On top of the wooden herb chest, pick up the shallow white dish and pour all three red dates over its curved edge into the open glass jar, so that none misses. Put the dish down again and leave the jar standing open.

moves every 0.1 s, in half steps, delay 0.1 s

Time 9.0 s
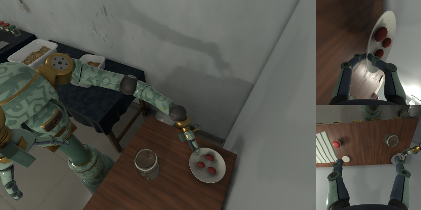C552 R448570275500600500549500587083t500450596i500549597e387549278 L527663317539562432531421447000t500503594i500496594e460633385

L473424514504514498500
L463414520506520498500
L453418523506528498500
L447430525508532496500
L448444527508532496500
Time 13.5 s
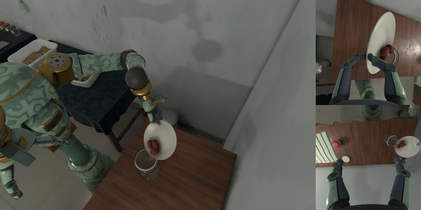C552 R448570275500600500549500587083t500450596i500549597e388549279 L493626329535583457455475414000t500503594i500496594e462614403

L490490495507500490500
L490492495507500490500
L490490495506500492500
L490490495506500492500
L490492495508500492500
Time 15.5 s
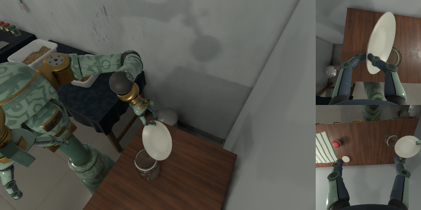C552 R448570275500600500549500587083t500450596i500549597e388549279 L490622326550581468452495412000t500503594i500496594e464612398

L516502497493492510500
L526504494487486515500
L536504494481482517500
L538506494479480519500
L538506494479480519500
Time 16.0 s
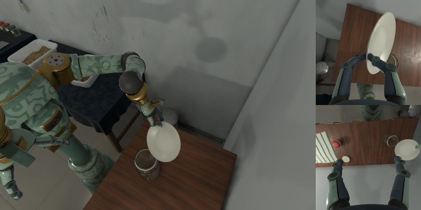C552 R448570275500600500549500587083t500450596i500549597e388549279 L496623325544583465462482409000t500503594i500496594e464613396

L538506494477478517500t500472473i500535446
L536506494477478517500
L536506492477480515500
L536506492477480513500
L534510492475480514500
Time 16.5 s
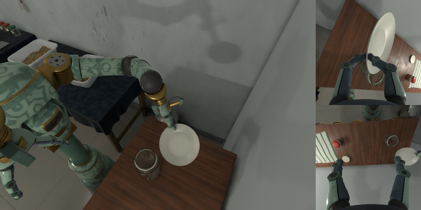C552 R448570275500600500549500587083t500450596i500549597e388549278 L507625323537582456486458410000t500503594i500496594e464615394

L533510490475480514500
L533512490475480514500
L533516488475480512500
L533518488475480510500
L531522488473480510500
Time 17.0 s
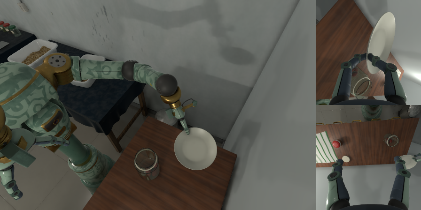C552 R448570275500600500549500587083t500450596i500549597e388549279 L517629320536575444509438422000t500503594i500496594e464619390

L531528486473480510500
L531538486474480508500
L521560491480484503500
L510582493488490501500
L502592498494496500500
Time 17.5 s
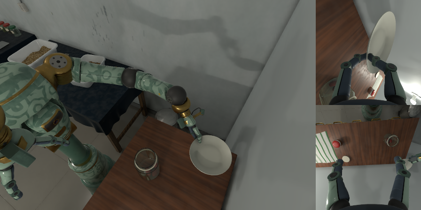C552 R448570275500600500549500587083t500450596i500549597e387549278 L527639316542564435527423442000t500503594i500496594e463626386

L498594500
L496584500
L496570498
L494552498
L494536500
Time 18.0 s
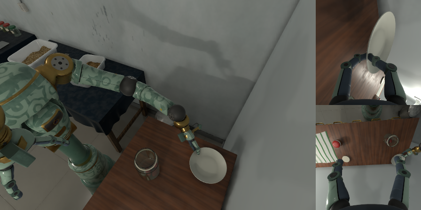C552 R448570275500600500549500587083t500450596i500549597e387549278 L528663316543562434528422444000t500503594i500496594e459635383

L494526500
L496520502
L496514502
L494508500
L494502498
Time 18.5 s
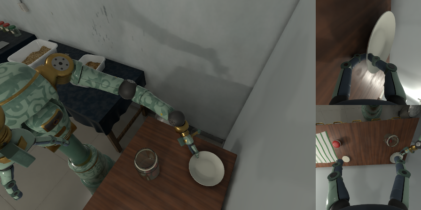C552 R448570275500600500549500587083t500450596i500549597e387549278 L528671316543562434528422444000t500503594i500496594e457637381

hold
hold
L496498498t500483489i500528476
L496496496t500499500i500505498
L496494498t500502500i500498500
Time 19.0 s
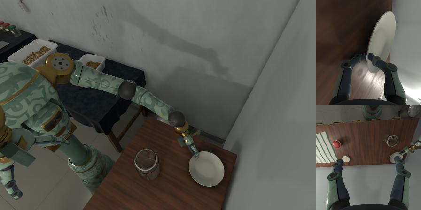C552 R447570275500600500549500587083t500450596i500549597e388549279 L528671316543562434528422444000t500504595i500496594e457637381

L494490502t500503499i500496500
L492488506t500510500i500489501
L490488509t500521500i500479501
L489484513t500517501i500483501
L485480519t500510501i500489501
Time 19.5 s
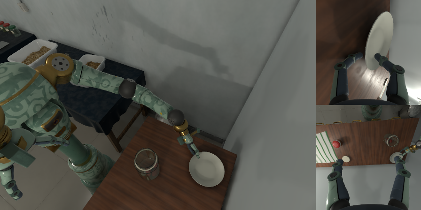C552 R447570275500600500549500587083t500450596i500549597e387549279 L527669317543562434528422444026t500520596i500483596e458637383

L479472525i500494501
L476462531
L472448538i500499500
L472434540
L474426536
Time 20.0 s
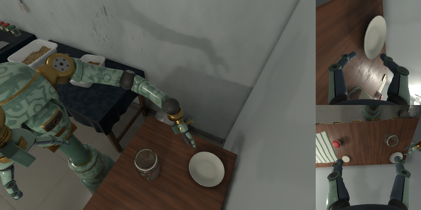C552 R448570275500600500549500587083t500450596i500549597e388549279 L522659325543562434528422444040t500526597i500474597e456636395

L480426527
L485440517
L490456509
L494474502
hold
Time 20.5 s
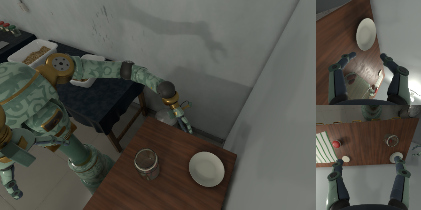C552 R448570275500600500549500587083t500450596i500549597e388549278 L519644331543562434528422444040t500526597i500474597e457629404

hold
hold
hold
hold
hold
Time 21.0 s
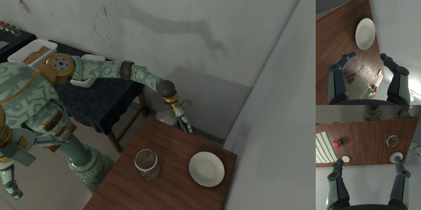C552 R448570275500600500549500587083t500450596i500549597e388549279 L519644331543562434528422444040t500526597i500474597e457629404

hold
hold
hold
hold
hold
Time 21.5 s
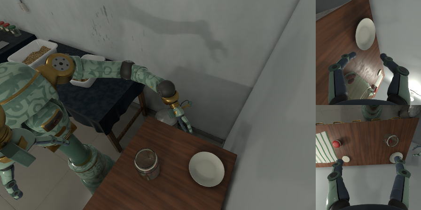C552 R448570275500600500549500587083t500450596i500549597e388549279 L519644331543562434528422444040t500526597i500474597e457629404

done
